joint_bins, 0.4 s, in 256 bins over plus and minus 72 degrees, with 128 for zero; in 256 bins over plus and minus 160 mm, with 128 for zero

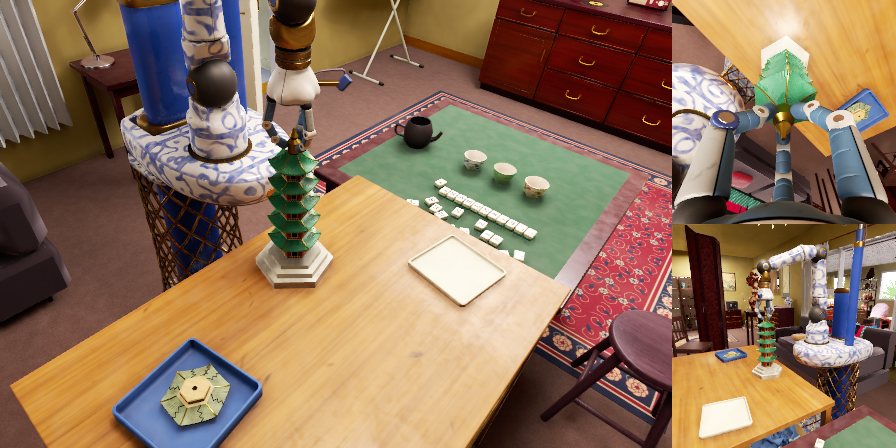R joints 6 -4 -2 116 0 69 61, 383 -46 325, 0 1 -100, 36 -93 -1, 20, tips 0 -18 146, 15 8 146, -16 9 145. Torso joints 583. Base. Camera 930 -557 757, -49 59 -64, 73 68 5

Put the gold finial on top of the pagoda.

131 128 131 128 128 128 208 9 128 128 128 128 130 129 128 128 128 128 128 128 128
